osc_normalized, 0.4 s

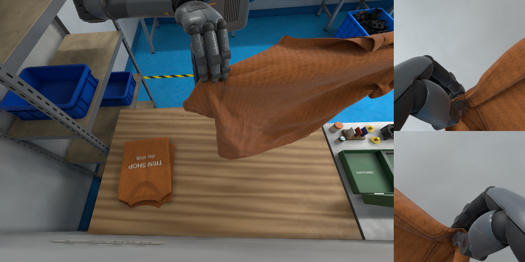R 648 -187 703, 60 1 -80, 80 2 60, 0, tips 17 46 120, 25 59 125, 6 59 125, -13 51 121. L 692 256 702, 60 -8 -79, -79 10 -61, 0, tips 18 -46 120, 25 -60 126, 6 -59 125, -13 -51 121. Base. Camera 902 -276 957, -48 6 -87, 26 96 -8

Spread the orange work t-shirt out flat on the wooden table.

[0.002, 0.000, -0.001, 0.000, 0.000, 0.000, 1.00, 0.000, 0.000, 0.000, 0.000, 0.000, 0.000, 0.000, 0.000, 0.000, 0.000, 0.000, 0.000, -0.003, -0.001, -0.004, 0.000, 0.000, 0.000, 1.00, 0.000, 0.000, 0.000, 0.000, 0.000, 0.000, 0.000, 0.000, 0.000, 0.000, 0.000, 0.000, 0.353, -0.026, -0.249]
